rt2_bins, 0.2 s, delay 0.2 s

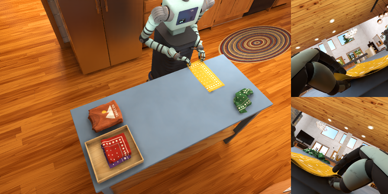R 343 -67 855, 69 43 -58, 64 0 76, 12, tips 13 26 104, 18 50 105, 4 53 105. L 343 59 855, 69 -44 -57, -64 0 -77, 12, tips 13 -27 104, 18 -51 105, 4 -52 105. Base. Camera 1244 -979 2098, -50 27 -82, 44 90 3

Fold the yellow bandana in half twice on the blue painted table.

0 126 128 126 128 128 128 242 128 130 128 128 126 128 128 126 128 126 128 126 129 129 128 242 128 129 129 128 128 128 128 129 129 128 128 128
